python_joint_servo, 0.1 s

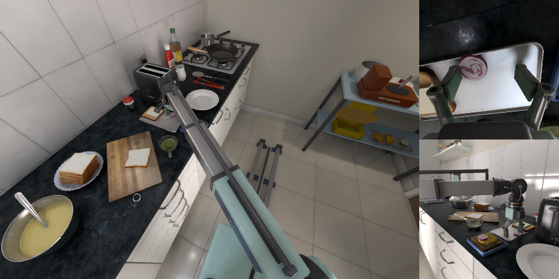R joints -53 94 198 198 1 -93 64, 570 684 8, 0 3 -100, -19 -98 -3, 82. Torso joints 586. Base. Camera 23 200 669, 57 25 -78, 41 -91 0
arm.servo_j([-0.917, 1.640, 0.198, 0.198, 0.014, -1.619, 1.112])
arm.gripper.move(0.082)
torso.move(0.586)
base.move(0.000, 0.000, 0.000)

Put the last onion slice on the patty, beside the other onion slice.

arm.servo_j([-0.914, 1.638, 0.196, 0.196, 0.021, -1.602, 1.113])
arm.gripper.move(0.073)
